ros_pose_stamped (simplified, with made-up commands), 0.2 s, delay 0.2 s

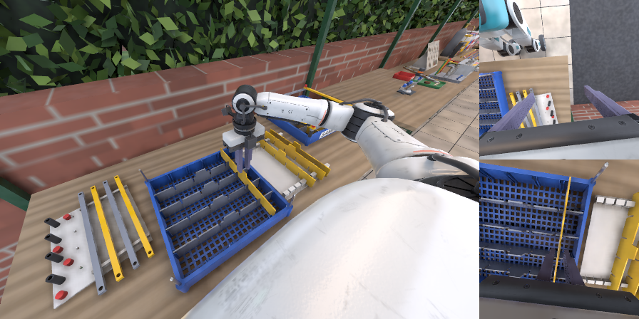R 446 -317 121, 0 0 -100, -9 -100 0, 22. L 350 370 298, 0 0 -100, 0 100 0, 128. Base. Head -38 44. Camera 134 -51 560, 56 -45 -70, -62 -78 0
right_pose: {position: {x: 0.4458, y: -0.3168, z: 0.1208}, orientation: {x: -0.999, y: 0.046, z: 0.002, w: 0.000}}
right_gripper: {position: 0.0220}
left_pose: {position: {x: 0.3505, y: 0.3703, z: 0.2982}, orientation: {x: 0.001, y: -1.000, z: 0.000, w: 0.000}}
left_gripper: {position: 0.1280}
base: {forward: 0.0000, left: 0.0000, turn_left: 0.000}
head: {pan: -0.671, tilt: 0.772}

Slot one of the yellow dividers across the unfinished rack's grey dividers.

right_pose: {position: {x: 0.4454, y: -0.3170, z: 0.0887}, orientation: {x: -0.999, y: 0.046, z: -0.004, w: 0.001}}
left_pose: {position: {x: 0.3505, y: 0.3706, z: 0.2982}, orientation: {x: 0.001, y: -1.000, z: 0.000, w: 0.000}}
base: {forward: -0.0001, left: 0.0000, turn_left: 0.000}
